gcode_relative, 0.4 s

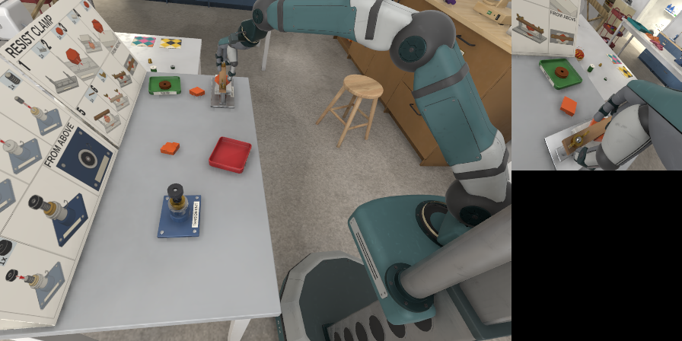R 611 489 123, -7 14 -99, 88 48 1, 30, tips 16 17 124, 15 79 125, 7 43 74. Base. Camera -155 545 539, 63 -18 -75, -14 -98 11

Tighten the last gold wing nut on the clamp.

G91 G1 X-27.3 Y-23.7 Z45.2 A3.4 B-10.2 C3.6 S70.3
M100 (thumb) -0.8 -29.2 -1.0
M100 (index) -0.3 27.9 -1.0
